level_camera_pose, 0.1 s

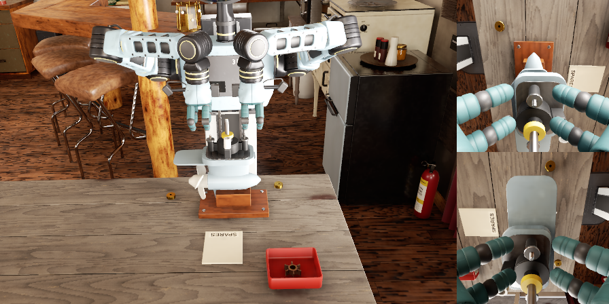R -91 460 984, 0 100 0, 2 0 100, 33, tips 18 -25 110, 19 25 110, -19 25 110, -19 -25 110. L 45 461 981, 0 100 0, -2 0 -100, 34, tips 19 25 110, 19 -25 110, -19 -25 110, -19 25 109. Base. Camera 714, -2 48 88, 100 4 0
R477615496500600500502500600033t500500500i500500500m500500500r500500500 L511615495500600500498500400034t500500500i500500500m500500500r500500500 B500500500

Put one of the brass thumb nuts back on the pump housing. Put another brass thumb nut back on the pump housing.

R470612499500600500502500600034t500501500i500499500 L517612501500600500498500400034t500499500i500501500r500501500
